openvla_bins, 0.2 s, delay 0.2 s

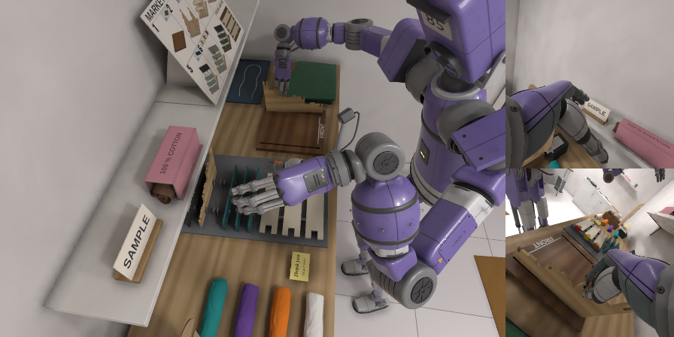R 124 -322 1414, -6 66 75, -5 75 -66, 1, tips 15 38 124, 24 55 125, 5 53 125, -10 43 55. L 7 23 637, -72 9 69, 61 -40 69, 96, tips 15 12 123, 21 -106 124, 4 -106 125, -13 -107 122. Base. Camera 1026, -5 -63 -77

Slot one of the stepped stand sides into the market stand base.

130 130 130 129 123 132 0 128 128 128 128 128 128 128 128 128 128 128 128 128 128 128 128 128 128 255 128 128 128 128 128 128 128 128 128 128 128 128 128 128 128
